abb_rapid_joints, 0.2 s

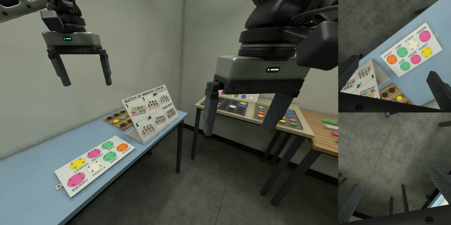R joints 111 42 -66 115 -56 115 -95, 305 -154 400, 0 0 -100, 0 100 0, 110. L joints 121 27 -91 59 -72 115 -144, 505 207 445, 0 0 -100, 0 100 0, 110. Torso joints 480. Base. Head -5 28. Camera 131 -8 531, 88 -7 -48, -8 -100 0
T_ROB_R: MoveAbsJ [111.4,41.9,-66.2,115.3,-56.3,115.1,-95.3], vmax, fine, tool0;
T_ROB_R: g_MoveTo 110.0;
T_ROB_L: MoveAbsJ [121.4,27.5,-91.4,59.3,-71.7,115.2,-144.4], vmax, fine, tool0;
T_ROB_L: g_MoveTo 110.0;
Set_torso [480.1];
Set_base [0.0,0.0,0.0];
Set_head [-4.5,28.4];

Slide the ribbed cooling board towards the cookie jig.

T_ROB_R: MoveAbsJ [111.5,41.6,-66.3,115.2,-56.3,115.1,-95.2], vmax, fine, tool0;
T_ROB_L: MoveAbsJ [121.4,27.7,-91.4,59.3,-71.8,115.1,-144.6], vmax, fine, tool0;
Set_base [0.0,0.0,-2.9];
